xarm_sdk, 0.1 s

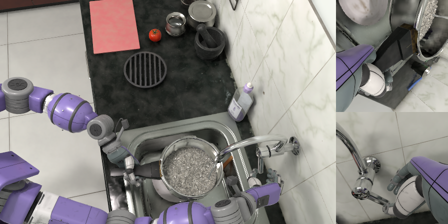R 519 -735 246, 71 25 -65, 42 -90 11, 27, tips 15 26 124, 21 68 125, 4 68 125, -12 67 122. L 307 -436 146, -59 -79 15, -23 35 91, 0, tips 13 -60 110, 21 -46 95, 6 -39 63, -8 -33 61. Camera 132 -612 1180, 39 21 -90, 54 -84 4
right.set_servo_cartesian([519.4, -735.4, 245.7, 170.4, -48.4, 32.1])
right.set_gripper_position(240)
right.move_thumb(14.6, 26.1, 124.2)
right.move_index(21.2, 67.8, 125.2)
right.move_middle(4.0, 68.5, 125.5)
right.move_ring(-12.4, 67.2, 121.8)
left.set_servo_cartesian([307.2, -435.7, 145.8, 80.4, -22.7, -33.1])
left.set_gripper_position(0)
left.move_thumb(12.5, -60.0, 110.1)
left.move_index(21.2, -45.6, 95.0)
left.move_middle(5.6, -39.4, 63.4)
left.move_ring(-8.1, -33.2, 61.1)

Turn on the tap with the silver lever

right.set_servo_cartesian([517.0, -735.0, 248.1, 170.3, -48.4, 32.2])
right.set_gripper_position(235)
right.move_thumb(14.8, 26.2, 124.4)
right.move_index(21.4, 68.1, 125.3)
right.move_middle(4.3, 67.1, 124.9)
right.move_ring(-12.4, 68.2, 121.7)
left.set_servo_cartesian([306.1, -435.6, 148.8, 80.2, -26.8, -33.1])
left.set_gripper_position(3)
left.move_thumb(20.3, -83.7, 90.0)
left.move_index(19.3, -32.0, 87.4)
left.move_middle(6.5, -36.7, 58.8)
left.move_ring(-9.8, -39.4, 62.0)
